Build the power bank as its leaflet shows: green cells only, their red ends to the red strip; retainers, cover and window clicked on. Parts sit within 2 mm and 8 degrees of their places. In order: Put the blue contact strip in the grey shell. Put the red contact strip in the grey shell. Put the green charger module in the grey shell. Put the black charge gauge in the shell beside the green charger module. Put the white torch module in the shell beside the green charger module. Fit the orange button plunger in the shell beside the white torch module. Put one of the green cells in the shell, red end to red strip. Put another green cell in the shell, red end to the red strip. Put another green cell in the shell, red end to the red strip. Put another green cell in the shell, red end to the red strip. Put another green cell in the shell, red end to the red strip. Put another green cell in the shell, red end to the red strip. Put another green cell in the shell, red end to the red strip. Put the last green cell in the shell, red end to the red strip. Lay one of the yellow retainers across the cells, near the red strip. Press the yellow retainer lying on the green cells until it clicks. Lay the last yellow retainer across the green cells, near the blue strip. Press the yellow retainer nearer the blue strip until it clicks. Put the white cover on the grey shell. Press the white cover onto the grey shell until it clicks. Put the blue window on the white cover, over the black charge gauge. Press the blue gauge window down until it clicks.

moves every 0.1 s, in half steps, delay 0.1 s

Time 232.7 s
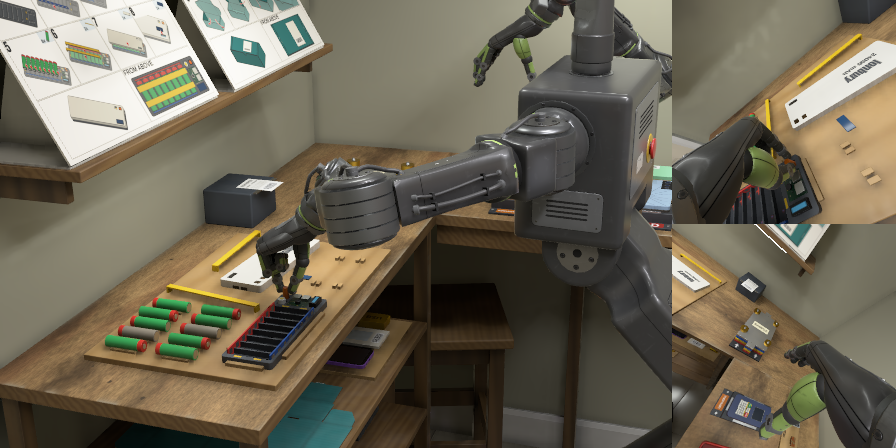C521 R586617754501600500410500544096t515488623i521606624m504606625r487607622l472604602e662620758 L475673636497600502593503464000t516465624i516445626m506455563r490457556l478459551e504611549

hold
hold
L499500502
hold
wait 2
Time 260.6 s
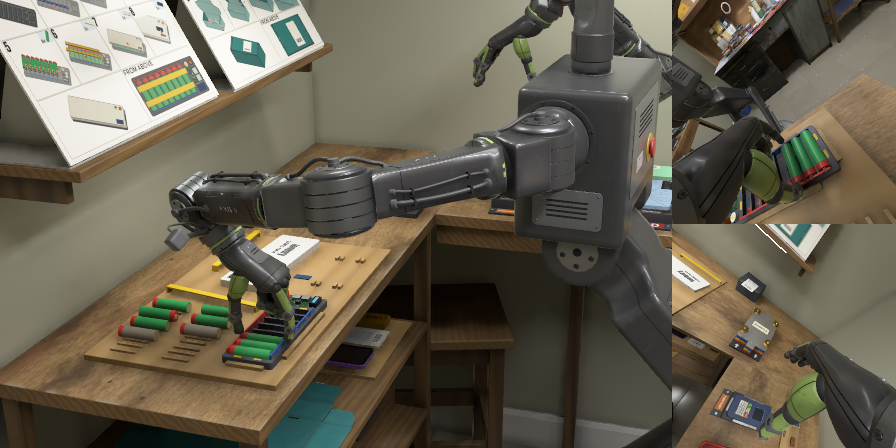C521 R586617754501600500410500544096t515488623i521606624m504606625r487607622l472604602e662620758 L468674597499600501407499536046t515494624i515411625m507455562r490458556l478459551e498611560

Lt500501500m500501506r500502503l500500503
L496490502500492500500t500502500i500499500r500501505l500501503
L489478504500478500500m500500506l501502505
L476478509500454500500m500500506r500500502l500501503
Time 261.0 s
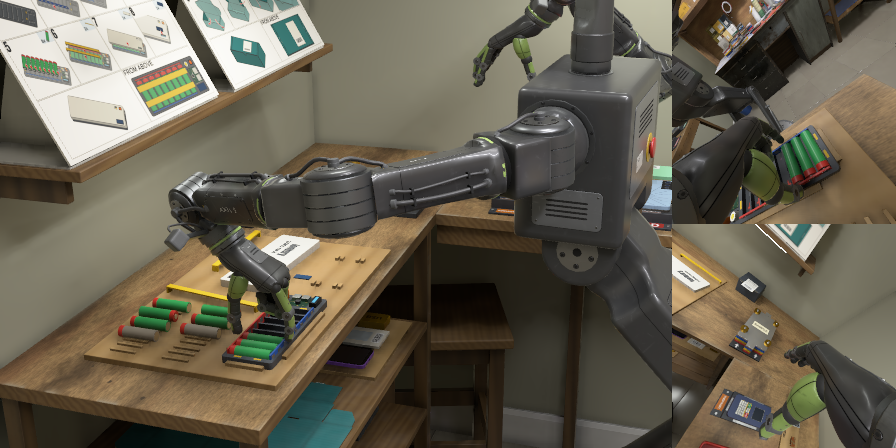C521 R586617754501600500410500544096t515488623i521606624m504606625r487607622l472604602e662620758 L467673597499600500406499534047t515496624i515410625m507456567r490460559l478459554e498611560

L464488515500428500500r500499504l500500503
L456496519500412500500m500500503l500500502e495504514
L453498519500406500500r500500502e497502508
L450498520500404500500r500500502e500506500
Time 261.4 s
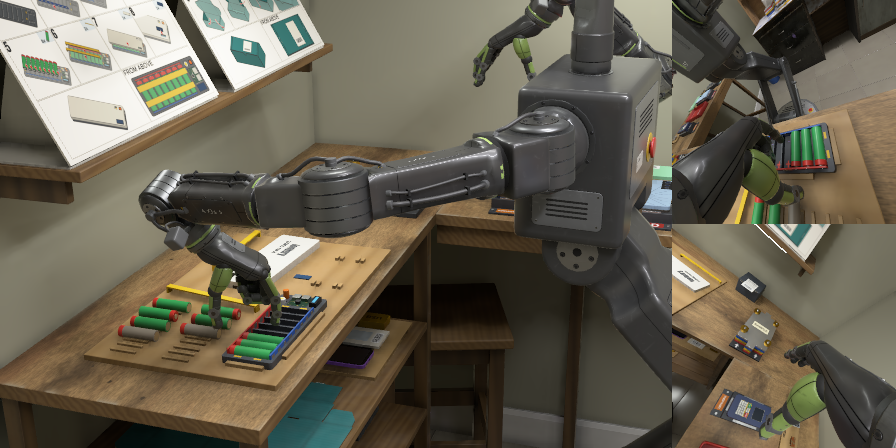C521 R586617754501600500410500544096t515488623i521606624m504606625r487607622l472604602e663620757 L460670600499600500401499486048t515497624i515410625m507456573r490459564l478460558e497611563

L450500520500402500500r500501501l501500501e503508490
L450498520500402500500r500501501e514504475
L450498520499402502500e519500464
L452498521500402503500l500501501e520498457
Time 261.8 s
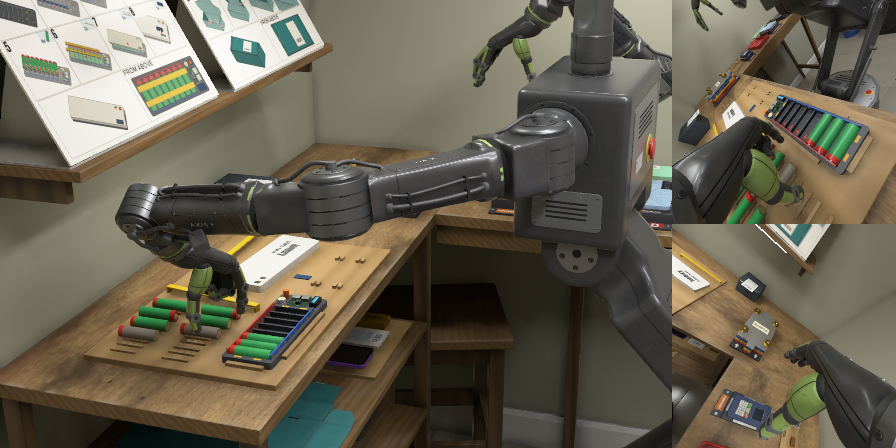C521 R585617754501600500410500544096t515488623i521606624m504606625r487607622l472604602e662620758 L449671604501600499435500424048t515497624i515410625m507456574r490460565l479460559e498613561

L452500521500402503500e524498455
L452498521500400503500e521492458
L452498521500400503500e519486464
L456500519500406503500e514484475
